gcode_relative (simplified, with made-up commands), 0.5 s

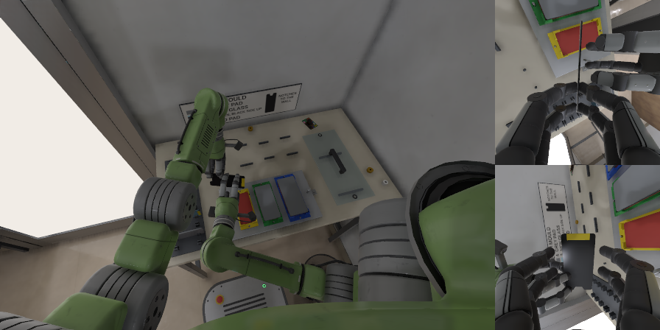R 437 -53 149, 88 -32 -36, -34 12 -93, 67, tips 18 -42 146, 18 41 146, -18 41 146, -18 -41 147. L 491 -10 161, -33 12 -93, -88 32 36, 0, tips 18 7 144, 18 -5 143, -18 -6 143, -18 6 143. Base. Head -15 58. Camera 100 -19 822, 51 -14 -85, -26 -97 0

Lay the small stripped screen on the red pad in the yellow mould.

T1 G91 G1 X7.4 Y-3.9 Z-4.0 A0.5 B0.3 C-0.6 S66.8
